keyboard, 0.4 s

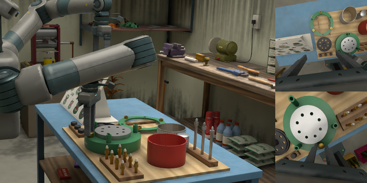R -173 560 1713, 0 100 0, -25 0 -97, 33. L -155 321 2000, 0 100 0, 40 0 -92, 128. Base. Camera 646, 1 22 98, 100 -4 0

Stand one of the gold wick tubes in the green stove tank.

R> d18 r50 s17
